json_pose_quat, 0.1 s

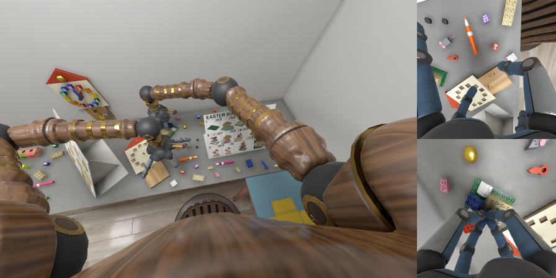R 696 194 67, 0 -1 -100, -56 83 -1, 5, tips 0 -13 178, 13 0 178, 0 12 178, -12 0 178. L 412 150 157, 0 0 -100, -82 -57 0, 77, tips 0 48 179, 146 0 158, 0 -48 178, -146 0 157. Base. Camera 100 -10 856, 48 -9 -87, -18 -98 0
{"right": {"position": [0.696, 0.194, 0.067], "rotation": [0.002, 0.291, -0.957, 0.003], "gripper": 0.005, "thumb": [0.000, -0.013, 0.178], "index": [0.013, 0.000, 0.178], "middle": [0.000, 0.012, 0.178], "ring": [-0.012, 0.000, 0.178]}, "left": {"position": [0.412, 0.150, 0.157], "rotation": [0.001, 0.885, -0.465, 0.000], "gripper": 0.077, "thumb": [0.000, 0.048, 0.179], "index": [0.146, 0.000, 0.158], "middle": [0.000, -0.048, 0.178], "ring": [-0.146, 0.000, 0.157]}, "base": [0.000, 0.000, 0.000]}

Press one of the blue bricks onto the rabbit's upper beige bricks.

{"right": {"position": [0.696, 0.193, 0.064], "rotation": [0.001, 0.291, -0.957, 0.005], "gripper": 0.003, "thumb": [0.000, -0.012, 0.178], "index": [0.011, 0.000, 0.178], "middle": [0.000, 0.011, 0.178], "ring": [-0.011, -0.001, 0.178]}, "left": {"gripper": 0.078, "middle": [0.000, -0.049, 0.178], "ring": [-0.147, 0.000, 0.156]}}
